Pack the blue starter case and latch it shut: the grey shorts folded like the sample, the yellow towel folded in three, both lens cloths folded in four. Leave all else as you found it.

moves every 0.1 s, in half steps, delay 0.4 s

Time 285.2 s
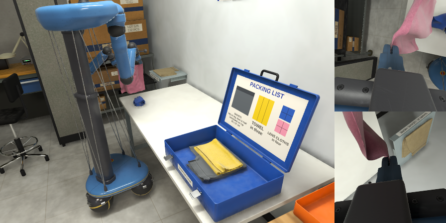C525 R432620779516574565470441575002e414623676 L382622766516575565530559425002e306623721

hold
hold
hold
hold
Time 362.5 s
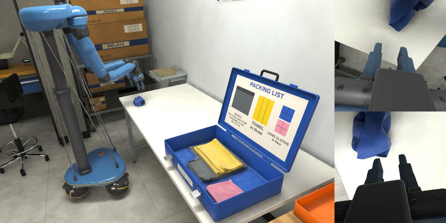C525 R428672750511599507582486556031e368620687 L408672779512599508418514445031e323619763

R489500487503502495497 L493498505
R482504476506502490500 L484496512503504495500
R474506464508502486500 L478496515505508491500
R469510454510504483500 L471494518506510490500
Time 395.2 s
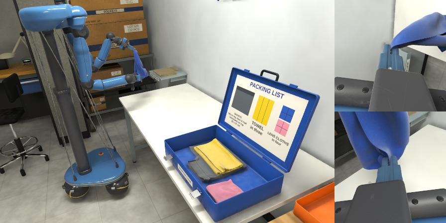C525 R429648756528527592596492473002e343623663 L423589772581557514443582491002e327618761

hold
hold
hold
hold
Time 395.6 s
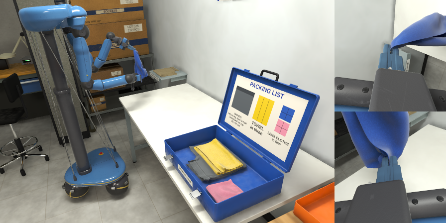C525 R429648756528527592596491473002e343623663 L424589772581557514443582491002e327618761

hold
hold
hold
hold
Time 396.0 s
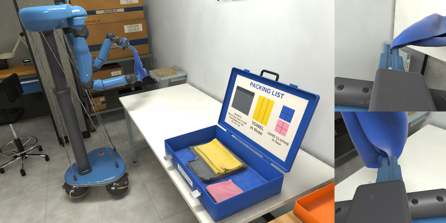C525 R429648756528527592596491473002e343623663 L423589772581557514443582491002e327618761

hold
hold
hold
hold
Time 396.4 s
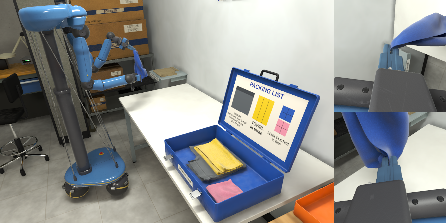C525 R429648756528527592596491473002e343623663 L424589772581557514443582491002e327618761

hold
hold
hold
hold
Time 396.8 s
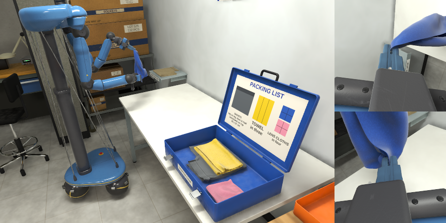C525 R429648756528527592596491473002e343623663 L423589772581557514443582491002e327618761

hold
hold
hold
hold
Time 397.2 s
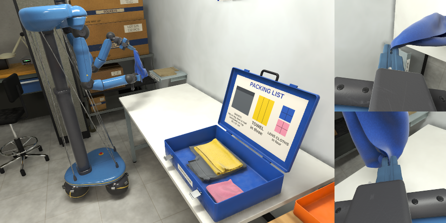C525 R429648756528527592596491473002e343623663 L424589772581557514443582491002e327618761

hold
hold
hold
hold
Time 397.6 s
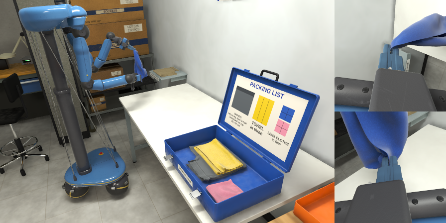C525 R429648756528527592596491473002e343623663 L423589772581557514443582491002e327618761

hold
hold
hold
hold
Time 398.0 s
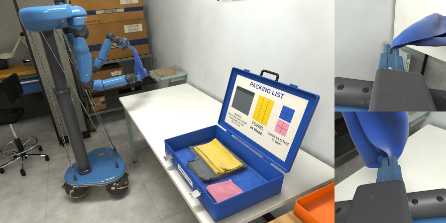C525 R429648756528527592596491473002e343623663 L423589772581557514443582491002e327618761

hold
hold
hold
R500500500500500500523
